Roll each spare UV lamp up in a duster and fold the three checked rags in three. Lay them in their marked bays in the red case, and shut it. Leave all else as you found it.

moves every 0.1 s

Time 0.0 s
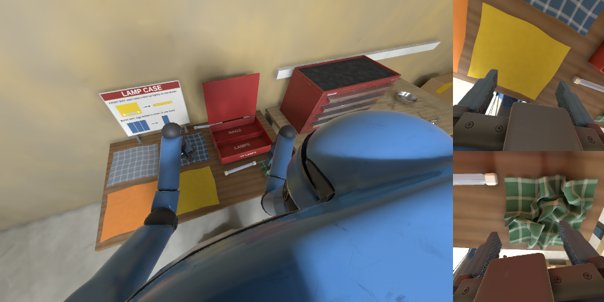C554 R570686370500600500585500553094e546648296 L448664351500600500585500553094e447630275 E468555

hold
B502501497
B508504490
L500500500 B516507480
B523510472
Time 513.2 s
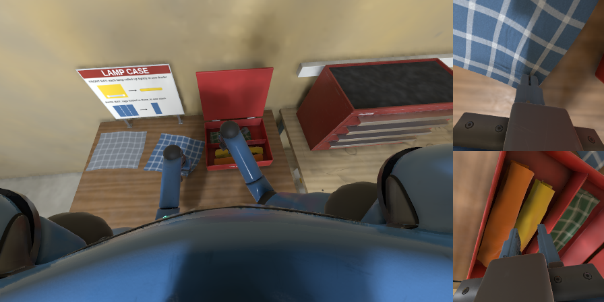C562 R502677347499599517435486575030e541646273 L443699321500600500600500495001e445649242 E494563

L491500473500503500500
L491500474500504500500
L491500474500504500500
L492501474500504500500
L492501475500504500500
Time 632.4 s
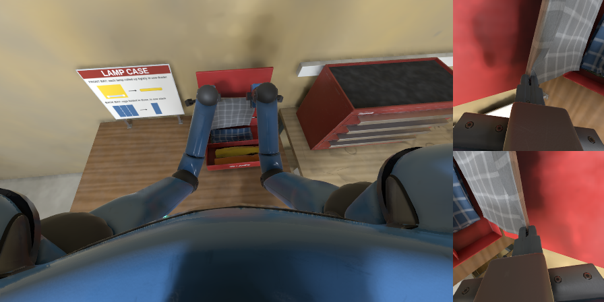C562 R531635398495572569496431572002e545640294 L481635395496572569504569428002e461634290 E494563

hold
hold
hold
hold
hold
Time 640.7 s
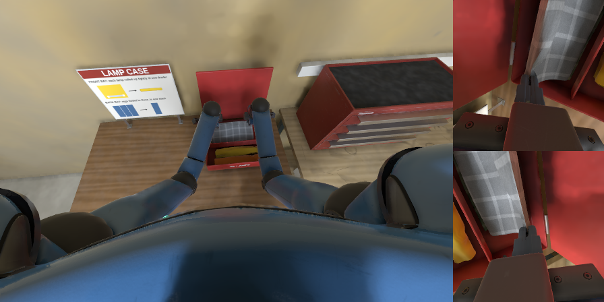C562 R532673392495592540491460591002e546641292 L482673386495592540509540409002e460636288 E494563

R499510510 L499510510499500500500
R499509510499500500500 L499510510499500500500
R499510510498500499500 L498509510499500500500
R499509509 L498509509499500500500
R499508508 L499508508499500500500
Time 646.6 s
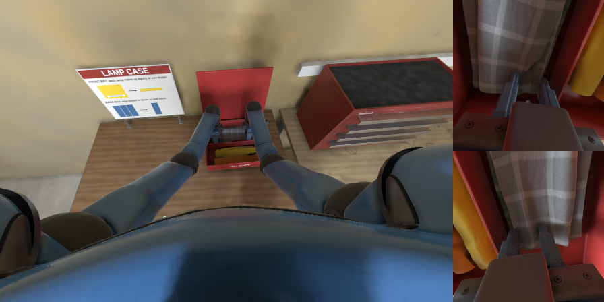C562 R533699382500600495489505599033e545633306 L483699376500600495510495401033e462625303 E494563

R500493499 L500494500
R500487500500500500503 L500487501500500500503
R500482500501500500500 L500482500501500500500
R500480500502500500505 L500480500502500500505
R500478500503500500500 L499478500503500500500
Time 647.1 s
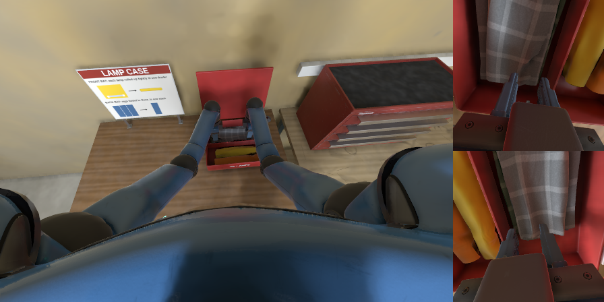C562 R533691382500600497490503599038e545634304 L483691376500600497510497401038e461626301 E494563

R500476500505500501506 L499476500505500500508
R500475499506500501500 L499475499506500501500
R500475498507500501503 L499475498507500501503
R500475498508500501500 L498475497507500501500
R501476497507500500503 L497476496507500501503
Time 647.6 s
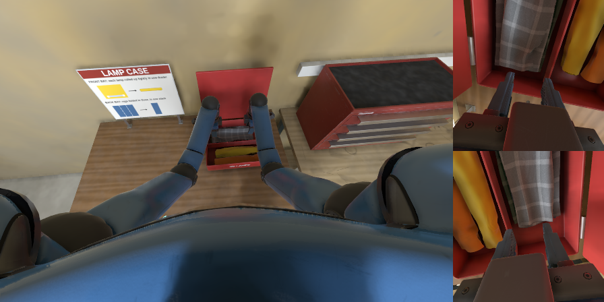C562 R533677381498599511490489599048e546637299 L482677375499600510510510401048e460632295 E494563

R501477496506500500500 L497478496507500501500
R500480496506500501500 L497480496506500501500
R500483496506500501500 L498483496505500501500
R500486497504500501500 L498486497504500500500
R500492498502500500500 L499492498503500500500
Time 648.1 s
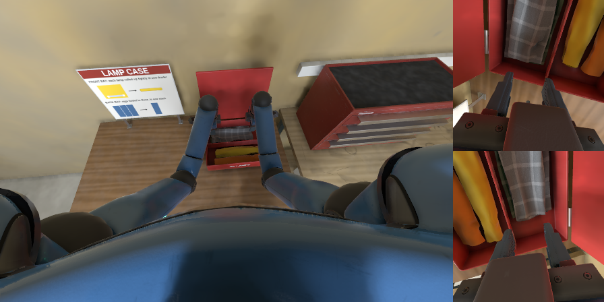C562 R534667379497598520490479597048e546640294 L481667374498598520510520403048e459635290 E494563

R500498500501500500503 L500497500501500500503
R500500500 L500500500
hold
hold
hold
hold
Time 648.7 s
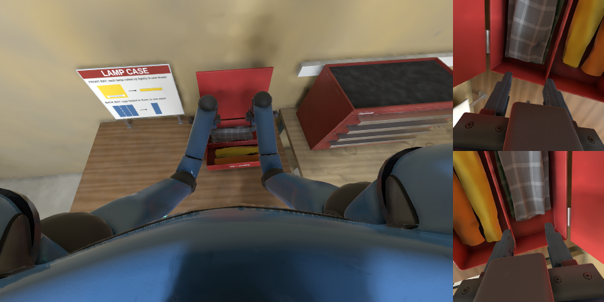C562 R534667379497598521490479597051e546640294 L481667373498598520510521403051e459635289 E494563

R500493501502500500500 L496497496501500500500
R500486502504500500500 L492494493502500500504
R499482502505500500500 L489492490502500501500
R499480502506500501500 L488491489502500501503
R499478504507500501500 L486490488502500500500
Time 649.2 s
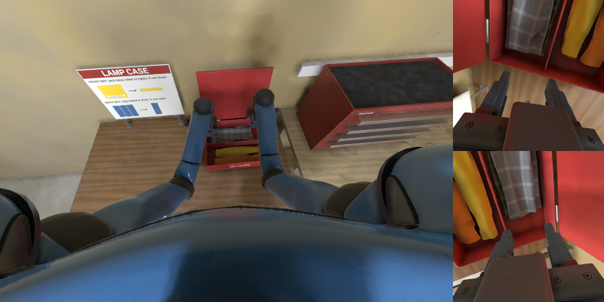C562 R534659380496595529490470595051e546640293 L476663369497597524510524403058e457638285 E494563

R500476505507500501500 L485490487503500500503
R500475506507500501500 L484490486503500500500
R499474507508500501500 L484490486503500501504
R499472508509500501500 L483491485503500501500
R499471508509500501500 L482492483503500501504
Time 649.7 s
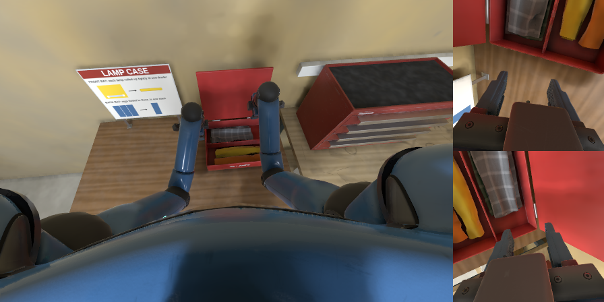C562 R533644384494590544491456589051e546639295 L466658361497595530509530405069e453642277 E494563

R499471509509500501500 L481492483503500500500
R499471510509500501500 L480494483504499500504
R499470510507500500500 L480496482503499501500
R499469510504500500500 L480497481503500501504
R498467511502500500500 L480497481
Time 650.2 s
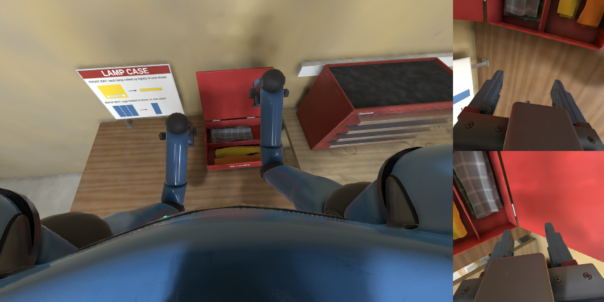C562 R533627390494584554491445583051e545636301 L455655351496593536510536407077e448646266 E494563

R497466512 L480498481502500500504
R497466513501500500500 L480498482503500500500
R497467514 L480498482503500501503
R497471515501500500500 L481498481503500501500
R496476516 L481498481502500500503
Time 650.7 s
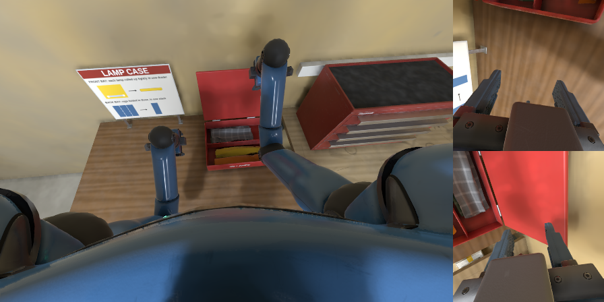C562 R531610398494583556491444582051e543625315 L444654340496591541509541409087e445648254 E494563

R497482516501500500500 L482498482502500500500
R497488516 L482498483502500501503
R498494517500500500500 L483499484502500501500
R498498518499500500500 L485499485502500500500
R498501518497500500500 L486499486502499500500
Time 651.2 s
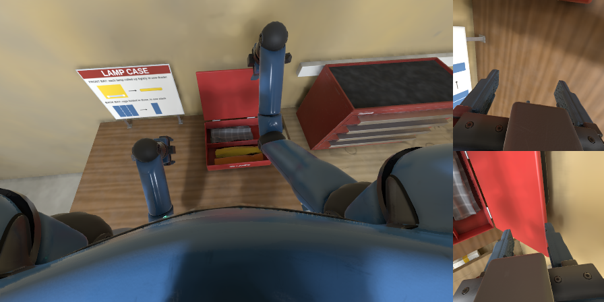C562 R529606407494583555491445583051e541618322 L435653331495589545509545411090e445649243 E494563

R498502518497500500500 L486500487502499501504
R499503517497500500500 L488500488
R499504515 L490500490501500500500
R499502509499501500500 L494499495
L498500498
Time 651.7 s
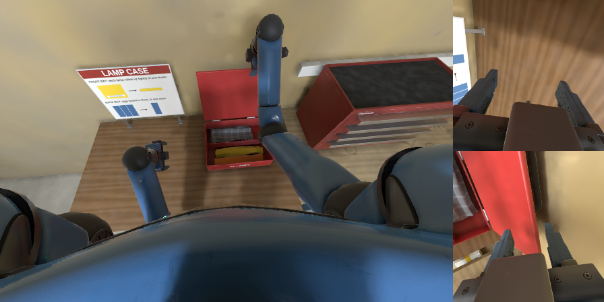C562 R529607415494586551492449585051e541612327 L430653327495588547509547412094e446649236 E494563

hold
hold
R505501501500500500497
R511503503500500500496
R513505504
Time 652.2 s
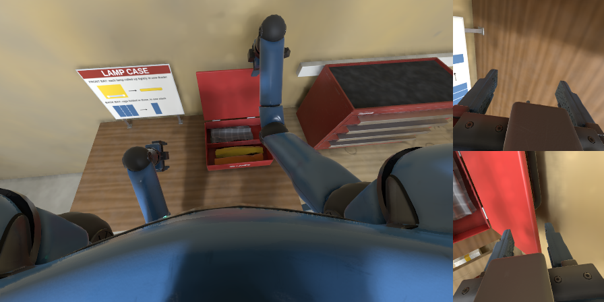C562 R532608415494586551492449585050e542612327 L430653327495588546509547412094e447649236 E494563

R512507505
R508509505
R504510505500500500496
R501511506
R499511507
